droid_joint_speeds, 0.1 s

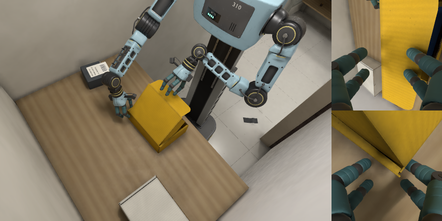R joints 32 14 -31 43 51 -70 -30, 492 -175 54, -6 36 -93, 85 50 14, 43, tips 18 -30 131, 19 30 131, -19 30 131, -19 -30 131. L joints 17 15 -75 120 -18 -93 65, 356 -30 258, 65 -9 -75, -74 11 -66, 55, tips 19 36 131, 19 -35 131, -19 -36 131, -19 35 131. Torso joints 922. Base. Camera 902 279 1129, -45 -25 -86, -65 75 12

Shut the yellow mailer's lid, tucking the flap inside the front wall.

[0.01, -0.01, 0.00, -0.03, 0.00, 0.01, -0.01, 0.61, 0.000, 0.000, 0.000, 0.000, 0.000, 0.000, 0.000, 0.000, 0.000, 0.000, 0.000, 0.000, 0.00, 0.00, 0.05, -0.52, 0.42, 0.39, 0.05, 0.51, 0.000, 0.000, 0.000, 0.000, 0.000, 0.000, 0.000, 0.000, 0.000, 0.000, 0.000, 0.000, 0.002, 0.000, 0.000, 0.00]
